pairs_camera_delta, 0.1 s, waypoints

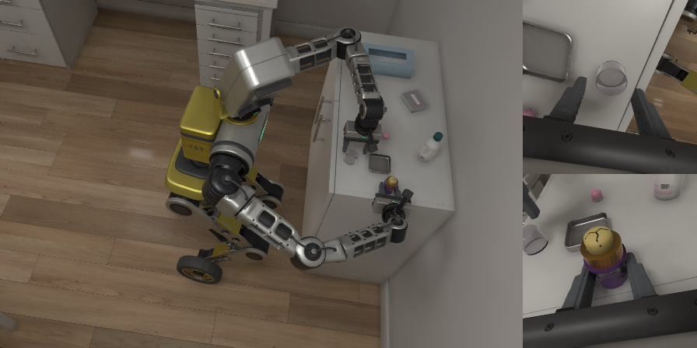R 422 45 1492, 13 -57 81, 98 18 -3, 38. L 313 -83 1503, -6 51 86, -99 -11 -1, 58. Base. Camera 1289, 7 -51 -86

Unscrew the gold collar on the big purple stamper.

R: position x=+1 y=+0 z=+0 rotation rx=+0.0 ry=+0.1 rz=-0.6 grip=-37 | L: position x=+6 y=-3 z=-14 rotation rx=-0.8 ry=+6.3 rz=+10.8 | base forward=+0 left=+0 turn_left=+0.0
